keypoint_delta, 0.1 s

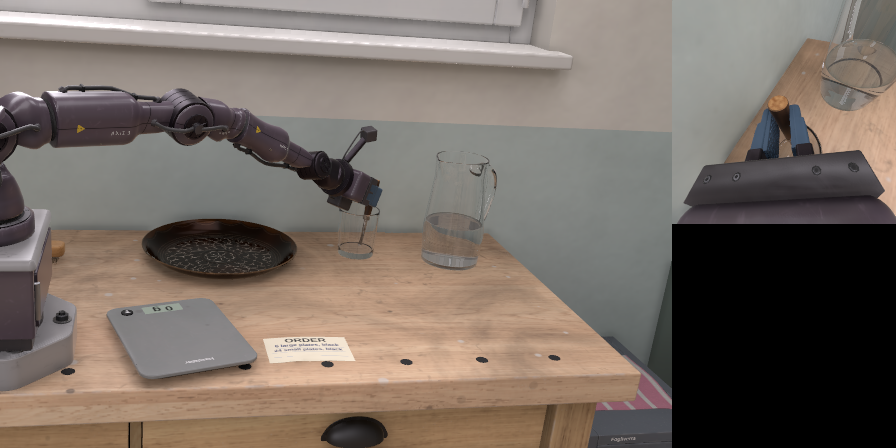R 105 472 1567, 62 44 65, 72 0 -69, 16. Camera 590, 3 32 95, 100 -9 0

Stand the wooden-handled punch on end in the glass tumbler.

R500500500489500511511500490
